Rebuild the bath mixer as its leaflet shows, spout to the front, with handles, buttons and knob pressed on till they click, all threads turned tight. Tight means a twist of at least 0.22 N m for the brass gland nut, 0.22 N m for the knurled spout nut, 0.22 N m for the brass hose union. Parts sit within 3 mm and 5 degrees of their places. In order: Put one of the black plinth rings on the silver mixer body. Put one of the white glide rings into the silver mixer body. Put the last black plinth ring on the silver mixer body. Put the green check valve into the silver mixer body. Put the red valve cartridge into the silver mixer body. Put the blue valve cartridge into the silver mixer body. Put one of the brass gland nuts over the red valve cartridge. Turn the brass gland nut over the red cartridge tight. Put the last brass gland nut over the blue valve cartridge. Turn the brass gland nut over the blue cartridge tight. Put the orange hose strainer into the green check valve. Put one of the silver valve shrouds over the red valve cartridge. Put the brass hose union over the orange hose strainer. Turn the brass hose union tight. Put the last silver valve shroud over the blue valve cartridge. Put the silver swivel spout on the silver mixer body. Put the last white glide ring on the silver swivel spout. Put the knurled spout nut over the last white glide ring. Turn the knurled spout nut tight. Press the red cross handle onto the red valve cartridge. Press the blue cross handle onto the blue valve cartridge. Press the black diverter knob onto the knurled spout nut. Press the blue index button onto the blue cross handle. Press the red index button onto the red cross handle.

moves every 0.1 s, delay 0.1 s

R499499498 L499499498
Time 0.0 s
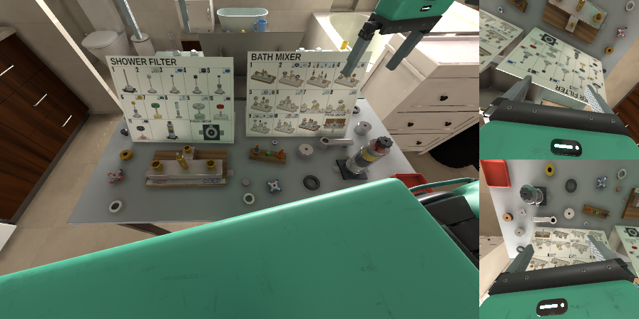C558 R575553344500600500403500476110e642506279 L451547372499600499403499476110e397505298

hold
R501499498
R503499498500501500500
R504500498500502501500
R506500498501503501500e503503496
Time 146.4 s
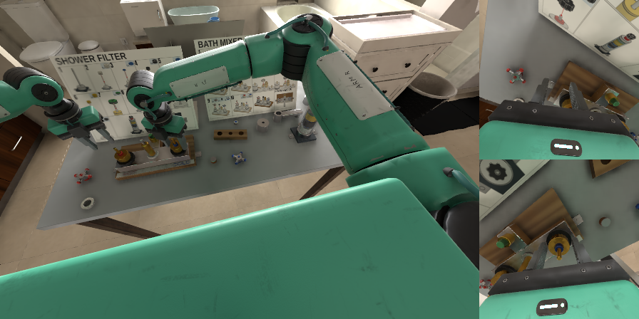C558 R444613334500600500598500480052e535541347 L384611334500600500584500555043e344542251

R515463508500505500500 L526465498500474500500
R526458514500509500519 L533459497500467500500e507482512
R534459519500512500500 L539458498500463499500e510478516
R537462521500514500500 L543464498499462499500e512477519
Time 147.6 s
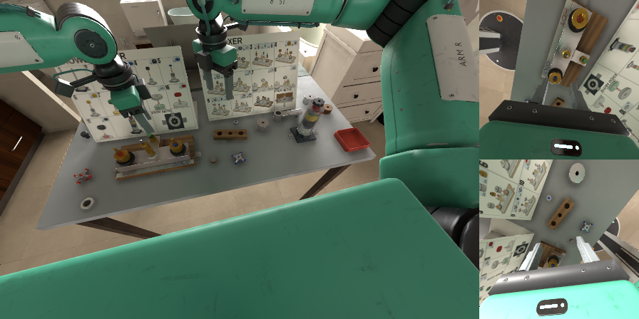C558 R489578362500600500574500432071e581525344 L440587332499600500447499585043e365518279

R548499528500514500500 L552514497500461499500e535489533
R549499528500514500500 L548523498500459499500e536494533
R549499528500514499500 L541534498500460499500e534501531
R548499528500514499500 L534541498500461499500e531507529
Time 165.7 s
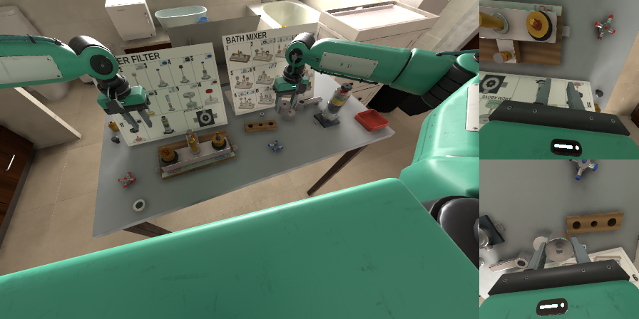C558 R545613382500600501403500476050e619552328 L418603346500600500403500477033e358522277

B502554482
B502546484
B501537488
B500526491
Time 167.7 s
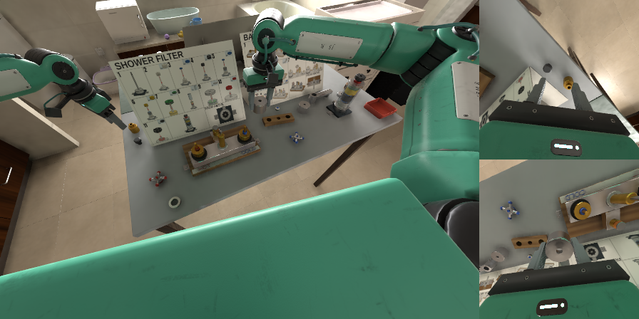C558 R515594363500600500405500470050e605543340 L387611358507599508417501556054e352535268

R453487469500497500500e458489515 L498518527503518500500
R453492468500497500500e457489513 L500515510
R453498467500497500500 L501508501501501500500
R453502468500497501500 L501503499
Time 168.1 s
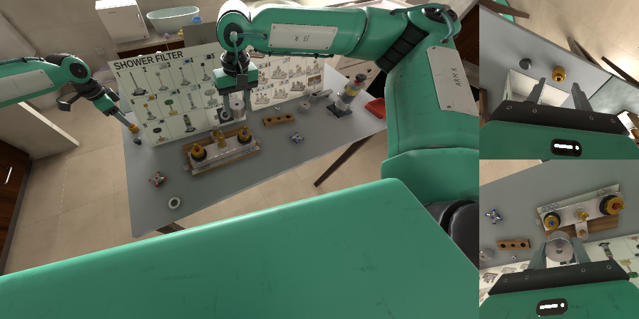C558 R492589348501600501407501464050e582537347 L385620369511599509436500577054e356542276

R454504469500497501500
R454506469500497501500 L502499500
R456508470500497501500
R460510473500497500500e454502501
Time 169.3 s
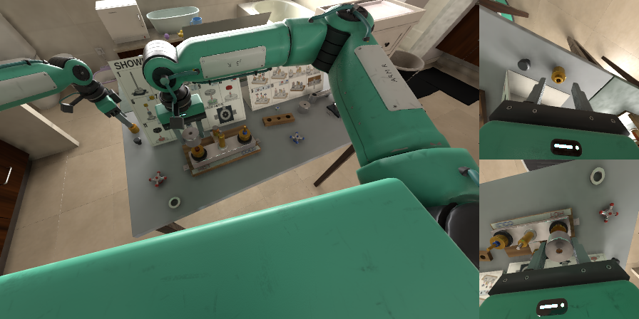C558 R463598329501600500409501458050e554540350 L385620369511599509436500577054e356542277

R503499499 L503498499
R503499499 L503498500
hold
hold
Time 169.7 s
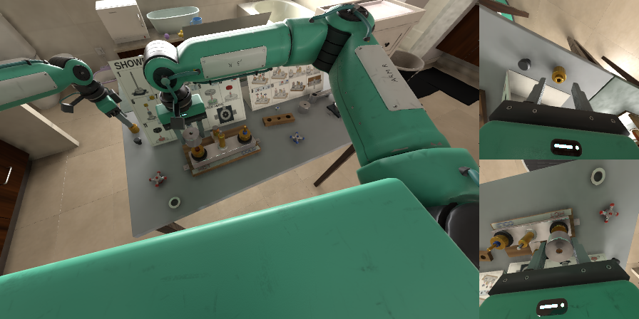C558 R463598329501600500409501458050e554540350 L386620370511599509436500577054e356542277

hold
hold
L502499499
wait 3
R502508499500500501500
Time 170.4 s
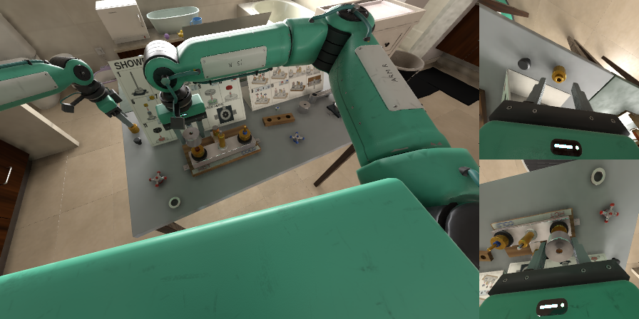C558 R463598329501600500409501458050e554539350 L386620370511599509436500577054e356542277

R503518498499500502500
R503521498
R502517499
R501510499
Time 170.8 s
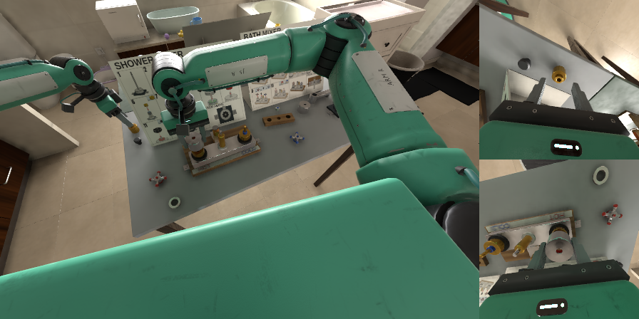C558 R464604329499600499409499458050e555543350 L386620370511599509436500577054e356542277

hold
hold
L501498499
hold
R501501499
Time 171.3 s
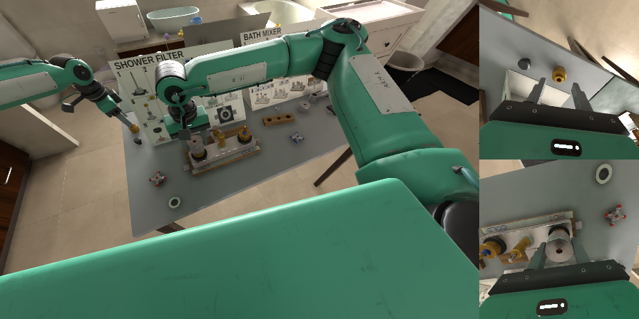C558 R464607329499600499409499458050e555545350 L386620370511599509436500577054e356542277

R501503498
R502505498
R502505499
R501504499
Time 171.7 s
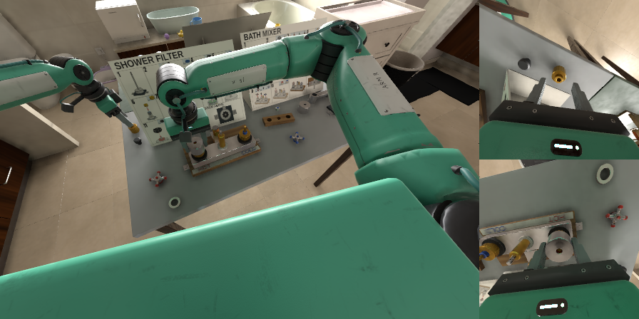C558 R464609329499600499409499458050e555546351 L386620370511599509436500577054e356542277

R501499499
hold
hold
hold
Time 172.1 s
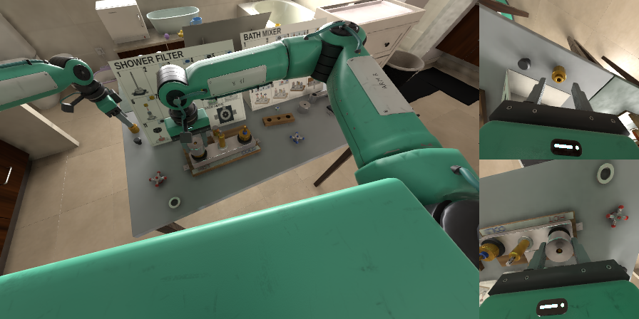C558 R464609329499600499409499458050e555546351 L386620370511599509436500577054e356542277

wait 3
R501498500
R501496500501500500500
R500497500
R500500499
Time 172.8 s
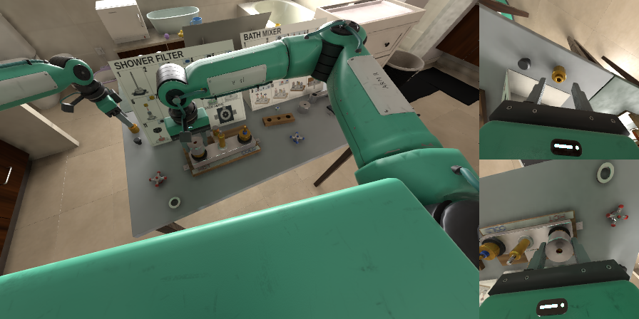C558 R464608329499600500409499458050e554546350 L386620370511599509436500577054e356542277

R501504499
R502505500
R502505500
R501504499
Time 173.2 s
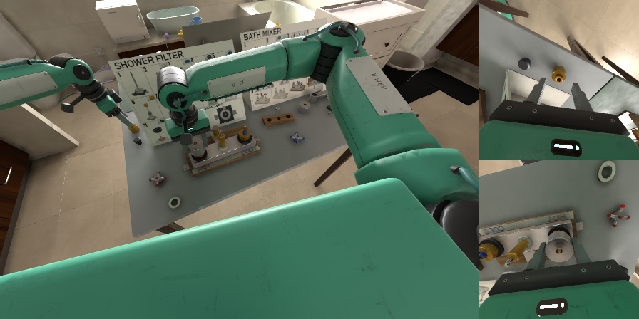C558 R464610329499600500409499458050e554547351 L386620370511599509436500577054e356542277

R501504499
R501504499
R501505499
R501505499
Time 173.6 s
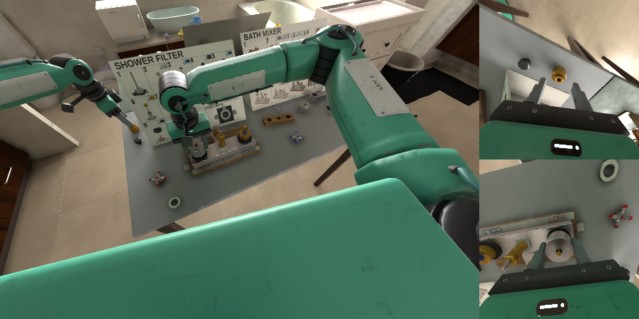C558 R464612329499600500409499458050e554548351 L386620370511599509436500577054e356542277

R502505500
R502505499
R501504499
R501504499
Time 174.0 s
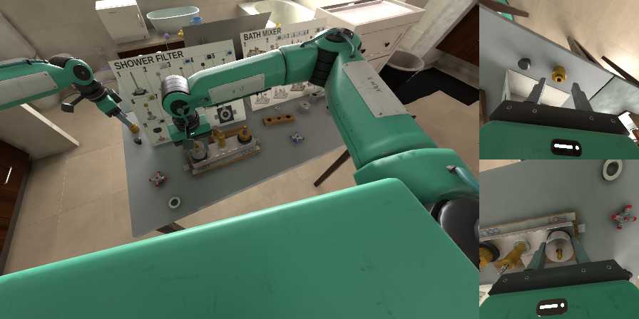C558 R464615329499600500409499458050e554549351 L386620370511599509436500577054e356542277

hold
R501499499
hold
hold
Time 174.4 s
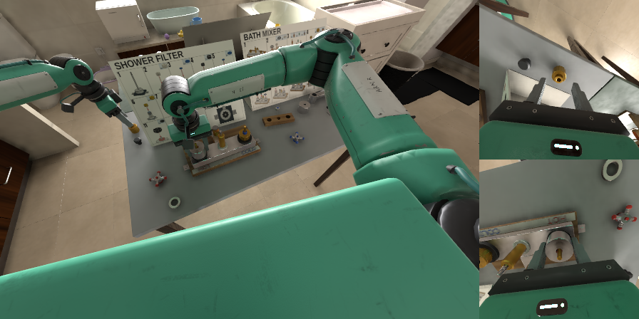C558 R464615329499600500409499458050e554550351 L386620370511599509436500577054e356542277

hold
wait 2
L501505499
L502512499
L502519499
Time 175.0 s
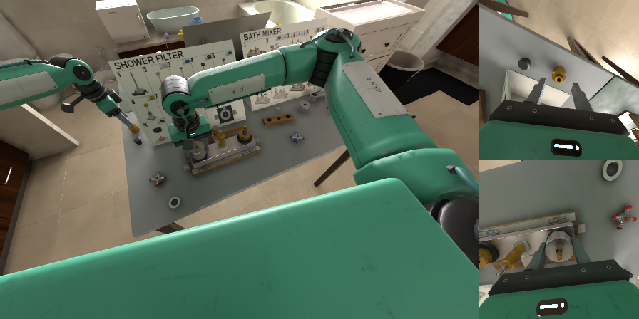C558 R464615329499600500409499458050e554550351 L386622370511599509436500577054e356543277

L502522499
L502518499
L502512499
L502504500
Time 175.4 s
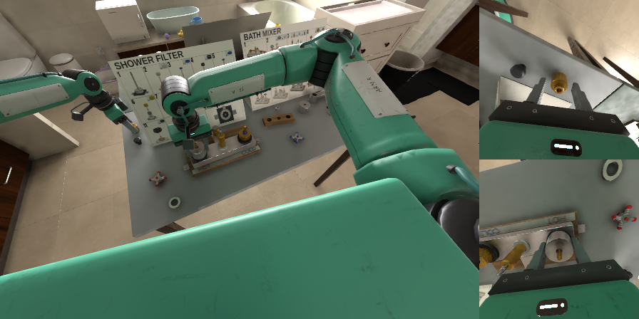C558 R464615329499600500409499458050e554549351 L386630369511599509436500577054e356546278

L502501499
hold
L501499499500500500460
L501499499500500500460
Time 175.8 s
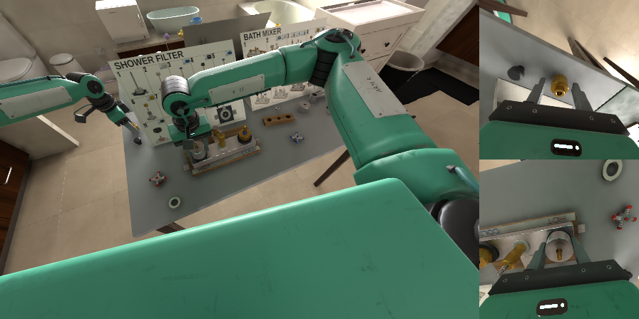C558 R464615329499600500409499458050e554549351 L387631370511599509436500577054e357547279

L501499499500500500460
L501499499500500500490
L501499499500500500490
L501499499500500501490
hold
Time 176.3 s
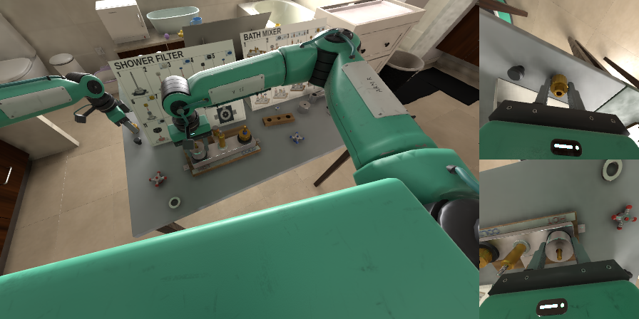C558 R464615329499600500409499458050e554550351 L387631369511599509436500577034e357547279

hold
hold
hold
R501499499500500500511
hold
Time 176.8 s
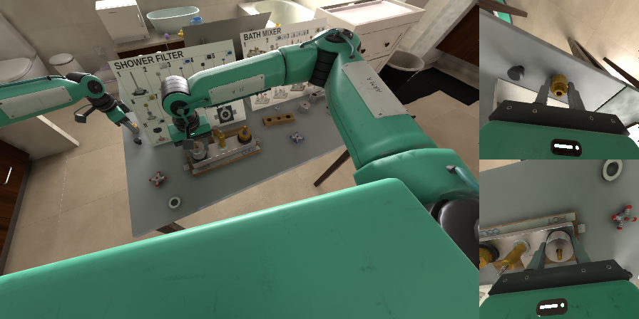C558 R464615329499600500409499458060e554550351 L387631369511599509436500577034e357547279

hold
hold
R501493500 L501492499e501496500
R501482500 L501480497e500490498
R501467499 L503466490500492500500e496482490
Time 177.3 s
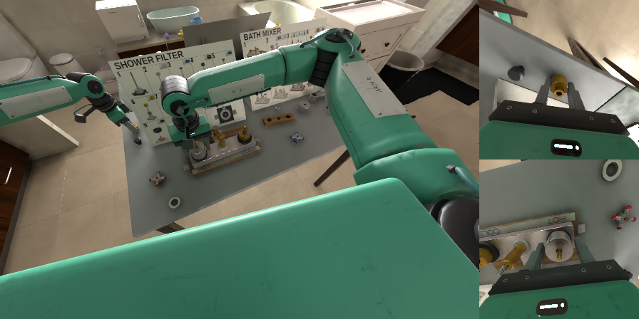C558 R464614329499600500409499458061e554549351 L387631369511599509436500577034e357547278

R502454498500501499500 L505457479500477499500e490478479
R509452503500503499500 L506452471500467499500e488474472
R522461513500505500500 L506451467500464499500e489474471
R537477523500506500510 L512455468499462499500e493477476
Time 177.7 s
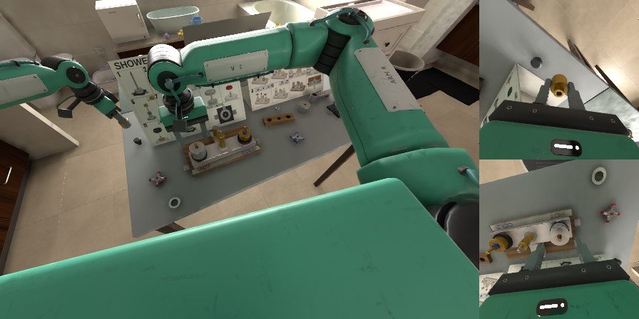C558 R465597330500600500408500460061e556540350 L388615362508599512417500556034e353537270

R545489528500507500500 L521459472499459500500e499476484
R547496530500506500500 L534468478499460500500e506477498
R547499530500506500500 L546479486499465499500e514478514
R547500530500506500500 L553490494499470499500e521480527
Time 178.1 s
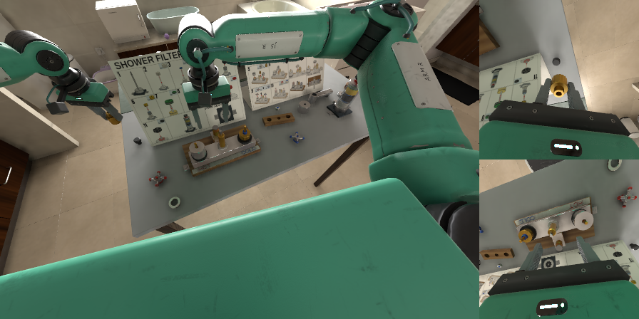C558 R481591341499600500405500468071e574538349 L396598351500599515400500502034e351527262

R547501530500505499500 L556498501500475500500e527483536
R547502530500505499500 L558503504500477500500e531485539
R546504529500506500500 L558504504500477499500e534488540
R546506528500506500500 L556503504500477499500e537490539
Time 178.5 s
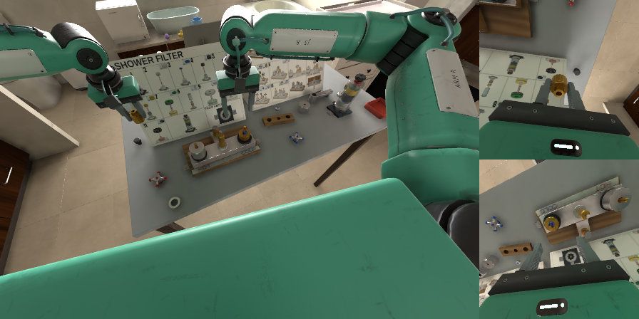C558 R503592355500600500403500477071e598541342 L421597350494599513409500459034e365517279

R545508528500505500500 L555503503500477499500e540490538
R545511528501505500500 L556503503500476499500e543492537
R545514528501506500500 L557503504500477499500e546494535
R544515528500506499500 L556503504500477500500e548496533
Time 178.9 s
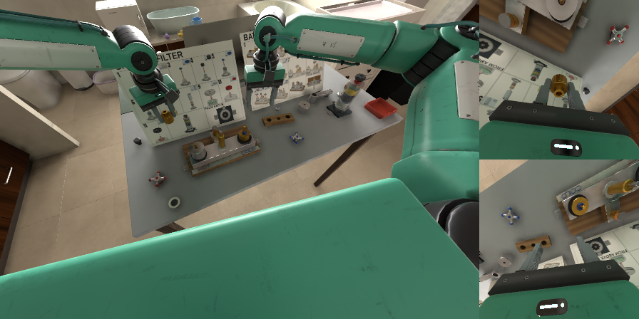C558 R522596368499600500401499485071e612545336 L445599352490599510428500430034e383513294

R543515528500506499500 L555503503501477500500e549497530
R543514528501505500500 L554505503501477499500e549500527
R543515527501505500500 L552507503500478499500e548504524
R543514527500506500500 L539510501500483499500e538507519
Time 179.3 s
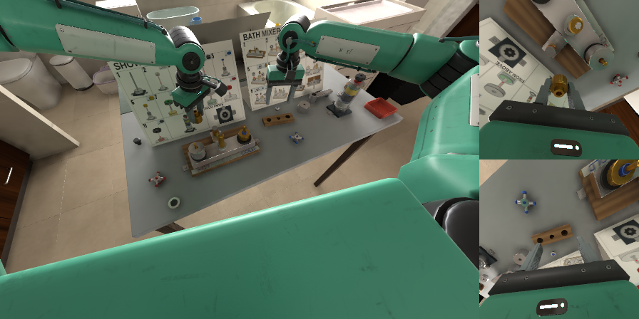C558 R538602379499600500400499492071e619548331 L465601354487599507452500412034e399512303

R542514527500506499500 L519515500
R541514527501505499500 L504513499
R541515527501505499500 L498507499
R541515526501506500500
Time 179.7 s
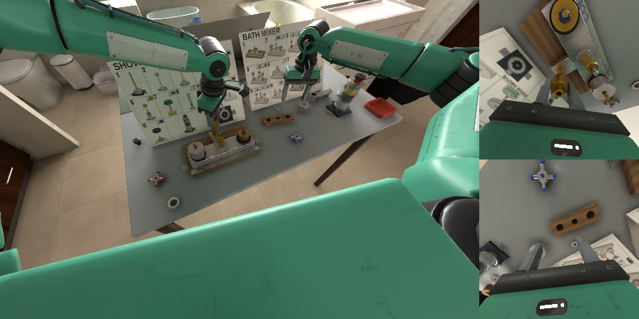C558 R556609391500600500400500501071e624551327 L476606355487599505466500406034e409515308

R541517525500506500500
R531517519500504500500
R516516510
R504512502 L499499499500499500500
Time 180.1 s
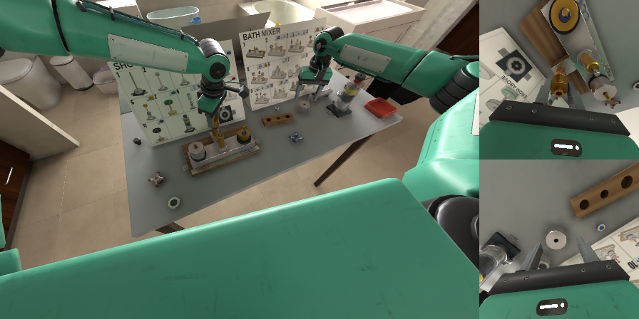C558 R573617402499600499400499508071e626554325 L476607355487599505465500406034e408515308

R499505499501500499500
R499501499
R499499499
hold
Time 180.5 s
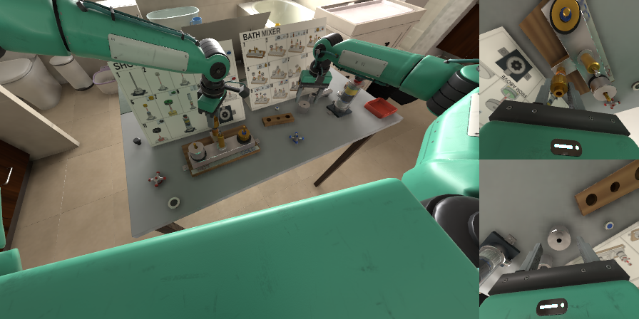C558 R574620403500600500400500508071e626556325 L476607355487599505466500406034e409515308

hold
hold
L499498498
R498498498
R497498498
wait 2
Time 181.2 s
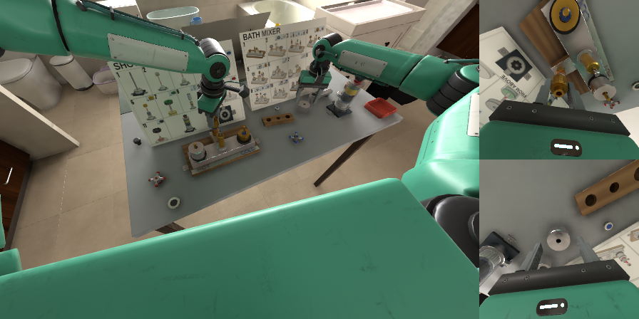C558 R574620403500600500400500508071e626556325 L476607355487599505466500406034e409515308

hold
hold
R499498498
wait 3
L499500499
L499502498500500501500
L499504497
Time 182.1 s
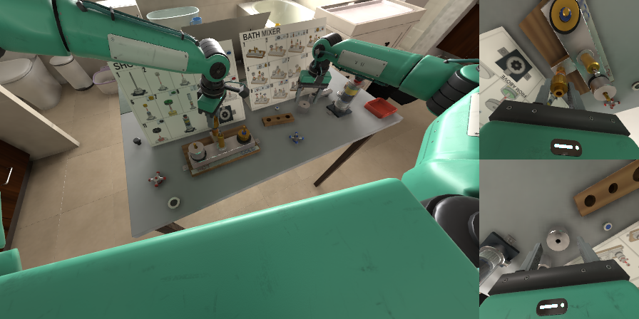C558 R573620402500600500400500508071e626556325 L476607355486599505466500406034e409515309

L499504497500500501500
L499504498
L499504499
L499504499
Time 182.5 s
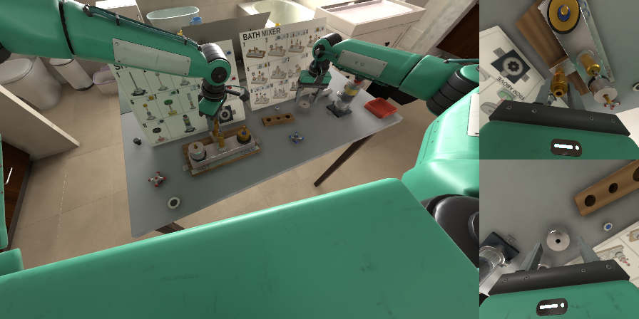C558 R573620402500600500400500508071e626556325 L476609354485599505466499406034e409516309

L500504499
L500504498
L500505498
L499505499
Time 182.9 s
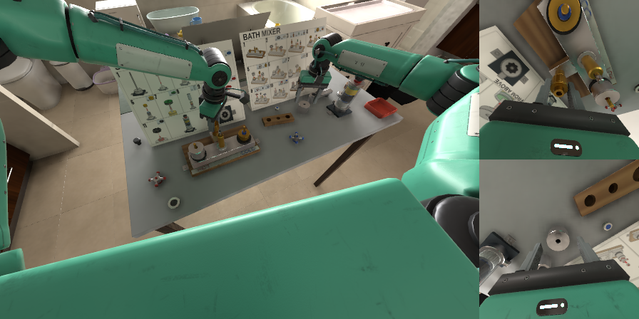C558 R573620402500600500400500508071e626556325 L476612354485599505466499406034e410517310

L499504499
L499504499
L500504498
L500504499
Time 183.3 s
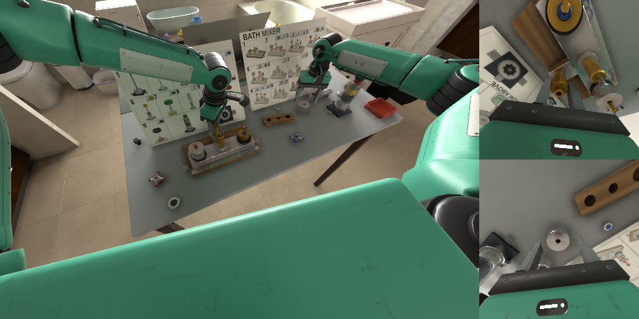C558 R573620402500600500400500508071e626556325 L476614354485599505466499406034e410519310

L499504499
L499499499
L499499499500500500500
hold
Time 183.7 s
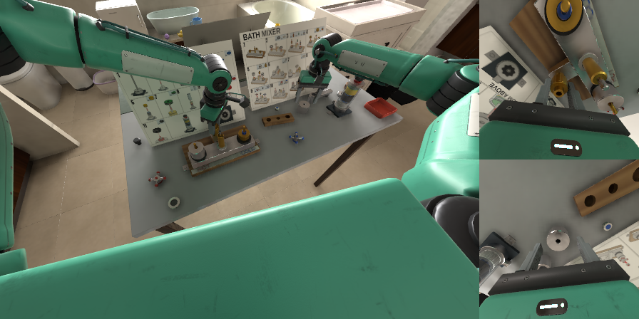C558 R573620403500600500400500508071e626556325 L476615354485599504466499406034e410519311

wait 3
L500499499500500500510
L500499499500500500508
hold
L499499499499500498500
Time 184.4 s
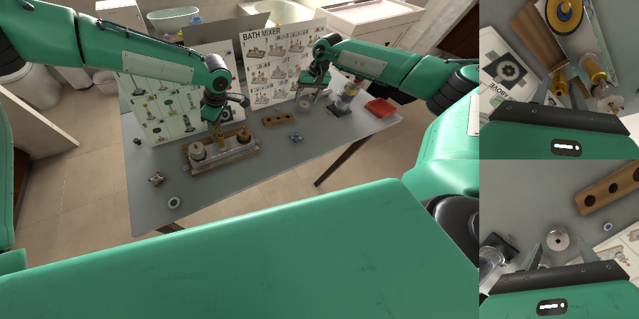C558 R573620402500600500400500508071e626556325 L476615354485599504466499406042e410519311

L499500499499500496500
L499500499498500493500
L500500498497500491500
L500499498498500491500
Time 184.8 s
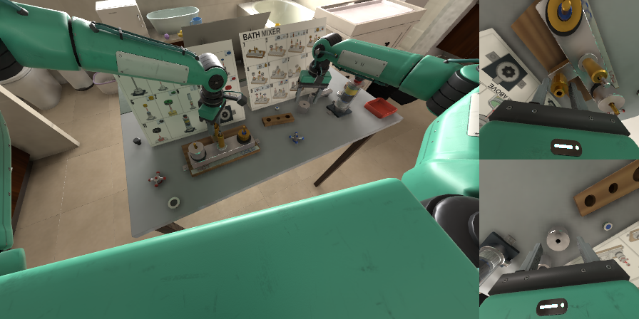C558 R573620402500600500400500508071e626556325 L476615354494600501466499406042e405522310

L499500499499500494500
L499500499499500497500
L500499499
hold
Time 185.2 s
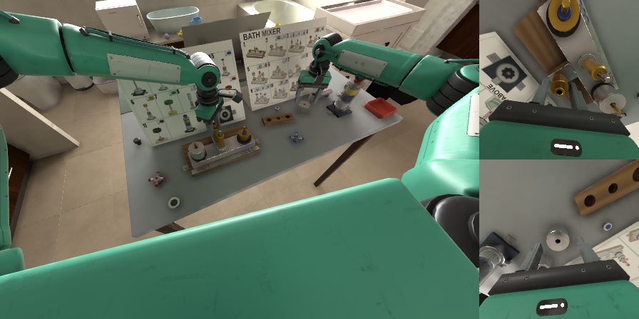C558 R573620402500600500400500508071e626556325 L476615354500600500466500406042e402524310

L500499498500500500460
L499499498500500499460
L499499499500500499460
hold
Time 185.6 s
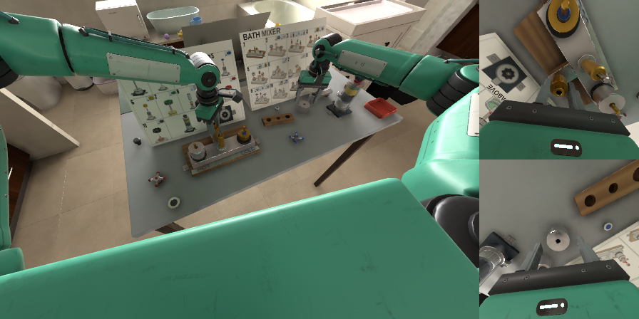C558 R573620402500600500400500508071e626556325 L476615354500600499466499406034e401524310

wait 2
L499499499501523500500
L499499499501546500500e497510502
L499499499501554500500
L499499499501555500500e496512502
